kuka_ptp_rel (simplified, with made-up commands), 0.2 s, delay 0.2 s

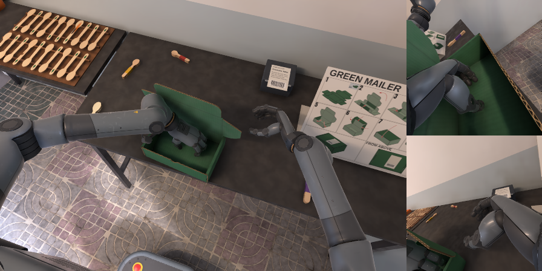R joints 40 68 -46 89 129 -27 10, 682 -204 928, 1 86 -50, 100 1 4, 51, tips 16 13 123, 27 80 124, 6 80 124, -16 80 121. L joints 58 40 -68 91 89 -50 -37, 576 -8 799, 1 -1 -100, -4 100 -1, 48, tips 16 -15 124, 26 -78 125, 6 -79 124, -15 -79 121. Torso joints 629. Base. Camera 209 -184 1659, 45 15 -88, 32 -95 0

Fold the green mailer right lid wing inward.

R: PTP_REL {A1 -0.19, A2 2.28, A3 -3.05, A4 5.40, A5 -1.77, A6 6.62, A7 1.60}
R: GRIP(50.7)
L: PTP_REL {A1 0.01, A2 0.13, A3 -0.05, A4 0.28, A5 -0.14, A6 0.06, A7 0.22}
L: GRIP(51.8)
